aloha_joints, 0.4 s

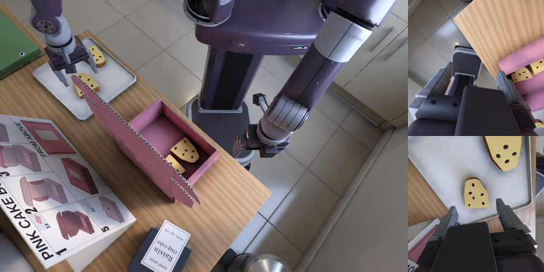R joints 80 45 21 95 1 20 66, 127 -574 79, 0 2 -100, -54 84 1, 84. L joints -35 39 23 87 0 32 35, 409 -61 138, 0 0 -100, 0 -100 0, 94. Torso joints 780. Base. Camera 644 -283 782, -40 12 -91, 5 99 11
[-0.617, 0.676, 0.395, 1.514, 0.002, 0.557, 0.615, 1.00, 1.402, 0.782, 0.371, 1.659, 0.015, 0.342, 1.154, 0.90, 0.780, 0.000, 0.000, 0.000]

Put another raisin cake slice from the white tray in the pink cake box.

[-0.618, 0.677, 0.394, 1.513, 0.001, 0.559, 0.617, 1.00, 1.400, 0.837, 0.385, 1.624, 0.007, 0.305, 1.162, 0.90, 0.780, 0.000, 0.000, 0.000]
